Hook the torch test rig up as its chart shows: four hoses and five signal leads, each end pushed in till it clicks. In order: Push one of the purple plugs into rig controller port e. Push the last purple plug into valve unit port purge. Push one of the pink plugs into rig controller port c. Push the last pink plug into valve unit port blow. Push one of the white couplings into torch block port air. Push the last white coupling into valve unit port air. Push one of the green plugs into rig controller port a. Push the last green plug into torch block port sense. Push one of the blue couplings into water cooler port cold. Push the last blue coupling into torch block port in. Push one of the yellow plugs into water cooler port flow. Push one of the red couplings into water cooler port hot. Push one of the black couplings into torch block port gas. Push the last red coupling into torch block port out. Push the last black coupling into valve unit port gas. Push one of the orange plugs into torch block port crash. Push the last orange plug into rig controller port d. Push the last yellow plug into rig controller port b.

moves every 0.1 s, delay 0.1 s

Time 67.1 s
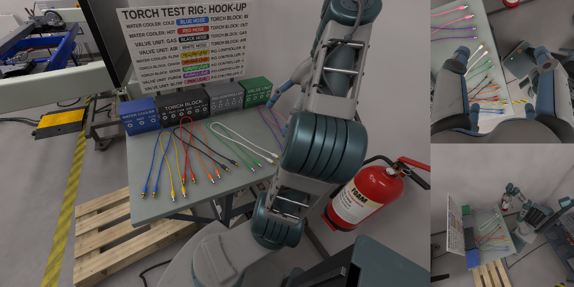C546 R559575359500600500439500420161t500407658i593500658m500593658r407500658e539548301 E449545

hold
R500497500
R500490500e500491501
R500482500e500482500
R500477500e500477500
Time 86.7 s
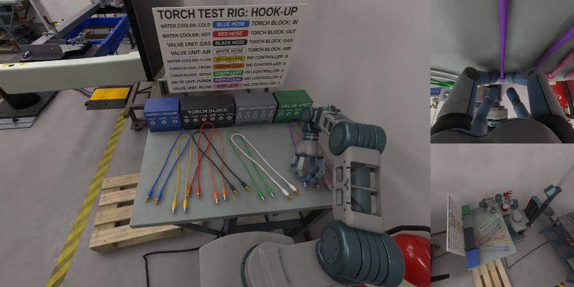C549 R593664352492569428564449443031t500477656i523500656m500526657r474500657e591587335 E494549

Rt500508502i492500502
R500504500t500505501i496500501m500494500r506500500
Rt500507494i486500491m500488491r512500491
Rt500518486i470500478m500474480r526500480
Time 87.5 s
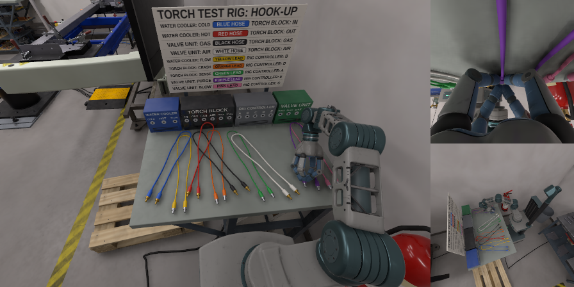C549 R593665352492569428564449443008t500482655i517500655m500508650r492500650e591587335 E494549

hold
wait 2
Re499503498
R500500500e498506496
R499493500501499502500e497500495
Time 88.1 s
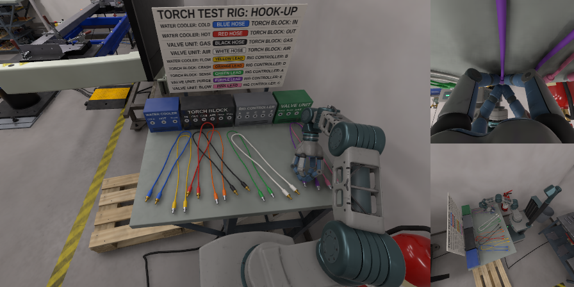C549 R593665352492569428564449443008t500482655i517500655m500509650r492500650e591588335 E494549

R499483502502497503500i464500472r525500480e496487495
R498476504507492508500t500518490i470500479m500481486r519500486e497476492
R497475507512486514500t500513493i477500485m500488492r512500492
R496476508515480518500t500510495i481500489m500492495r508500495
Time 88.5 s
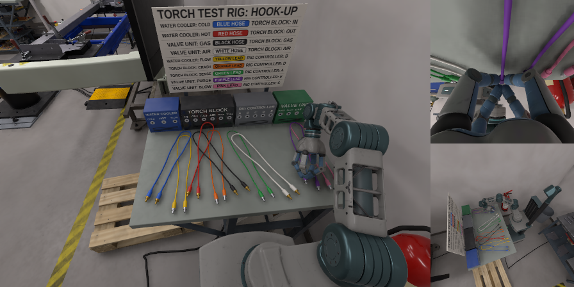C549 R593659352492572431571455445008t500482655i518500655m500509650r492500650e590583332 E494549

R496478510517476519500t500514493i477500485m500487492r513500492
R496479512518474518500t500517491i472500481m500483488r517500488
R496480512519473517500t500520488i468499477m500479484r521500484
R495482513519472516500t500523486i465499474m500475481r524500481
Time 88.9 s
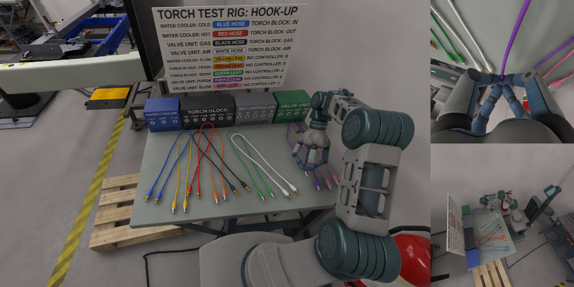C549 R591650357491584447593489466010t500481655i518500655m500509651r491500651e588568325 E494549

R495483514519472514500t500524485i463499471m500474479r526500479
R495484515519471512500m500474479
R495484515519470511500i464499471
R494485515519470509500i464499471
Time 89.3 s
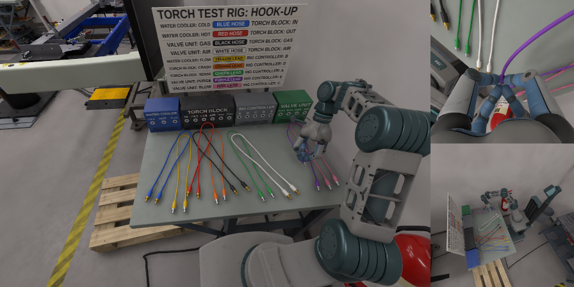C549 R589643364490594468599514509008t500481655i517500655m500509650r492500650e588562317 E494549

R494487516519469507500
R494487516519469505500
R494487517519468503500
R493488517519468501500
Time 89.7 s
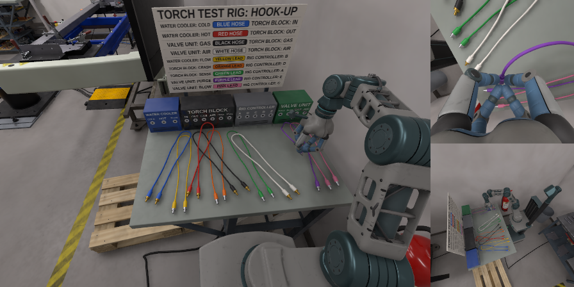C549 R586637371489599490582515555009t500481655i517500655m500509650r492500650e588561308 E494549

R493489517519468499500
R494489518519468497500
R494490519519469495500
R493491519519469493500i464499471e492504483
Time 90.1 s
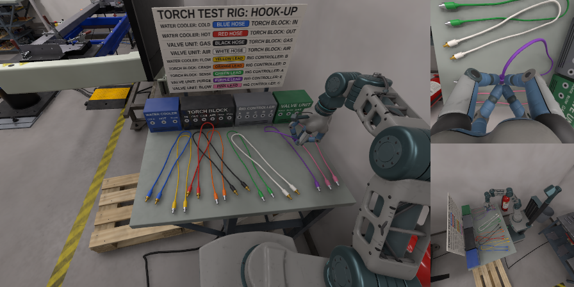C549 R583632379489599512547495588009t500481655i517500655m500509650r492500650e586560301 E494549

R493491518519469492500i464499471
R493492518519469490500i464499471
R494493520519470488500i464499471
R494493520519471486500i464498471
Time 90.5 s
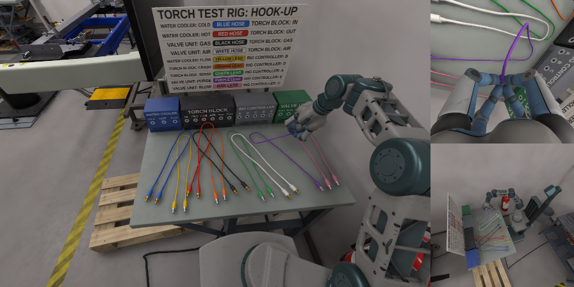C549 R580628388489593534501466594009t500481655i517500655m500509650r492500650e583561295 E494549

R494493519519472484500i464498471
R494495520519473482500i464498471
R494497521518474481500i464498471e492505492
R494497523517477480500i464498471
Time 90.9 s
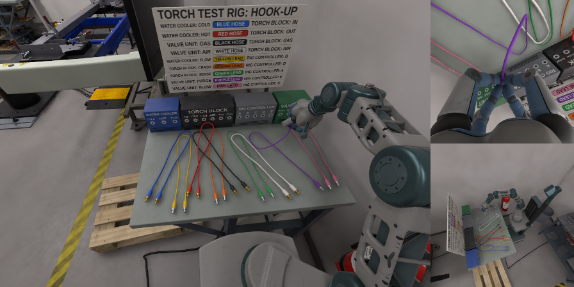C549 R577625397490583554455447572009t500481655i517500655m500509650r492500650e580561291 E494549

R493498525515480481500i464498471
R493501526511486487500i464498471
R495503525505493494500i464498471
R498503516502498498500i464498471
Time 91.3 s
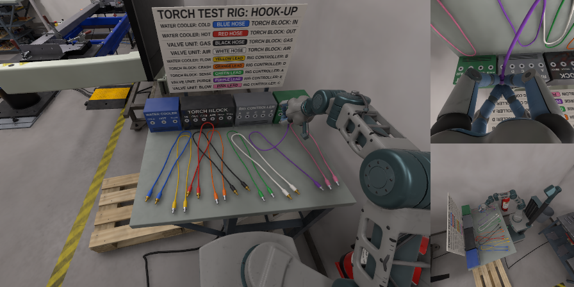C549 R574624408491572568425450543009t500481655i517500655m500509650r492500650e578563292 E494549

R499501507t499521488i468498476m500478483r522500483
Rt499516492i474497483m500484489r515500489
Rt499510495i482497489m500492495r508500495
Rt499508496i485497491m500495497r505500497
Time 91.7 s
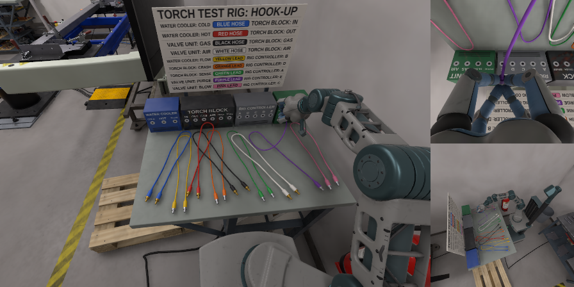C549 R573624412491571570423451541009t500481655i517500655m500509650r491500650e578565296 E494549

Ri485497491
Ri485497491
Ri484497491
Ri484497491
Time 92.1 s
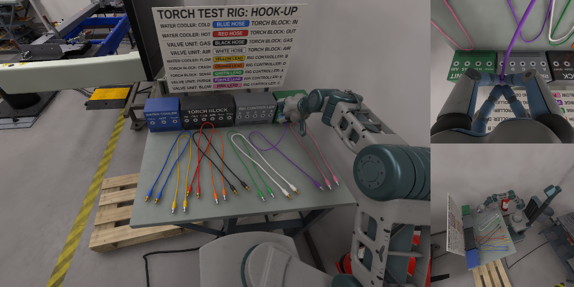C549 R573624412491571570423450541011t500480655i518500655m500510651r490500651e578565296 E494549

Ri485496491
Ri485496491
R500503501i485496491
R500510506t499510496i485496492
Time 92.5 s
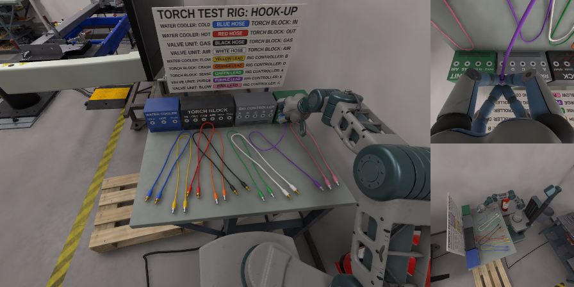C549 R573624412491571570423450541011t500480655i518500655m500510651r490500651e578565296 E494549

R499520512t499510496i485496492
R498532518t499510496i485496492
R498539523t499510495i485496492e501523527
R497540528t499512494i482496490m500490494r510500494e501526532
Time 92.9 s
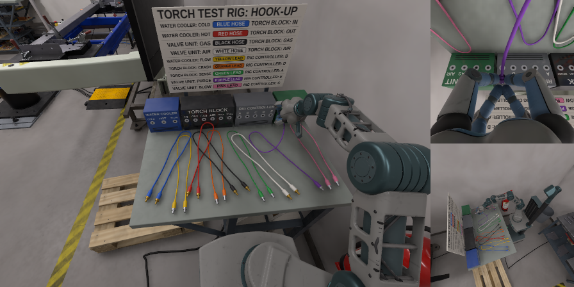C549 R573633416491571569423451541011t500480656i518500655m500510651r490500651e578568301 E494549

R498535529t499515492i477496486m500486491r514500491e501527530
R497525524t499518490i473496483m500482488r518500488e500521525
R498514517t499521488i469496479m500479485r521500485
Rt499523486i466496475m500475481r524500481
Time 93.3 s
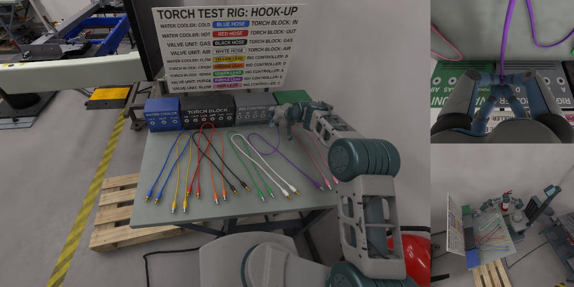C549 R571648427491572569423451541010t500481655i517500654m500509651r491500651e579579313 E494549

R500501502t499521488i470496479m500479484r521500484
Rt499515492i477496486m500486491r514500491
R500500500t499510495i485495492m500494496r506500496
Rt499509496i486495493m500495497r505500497
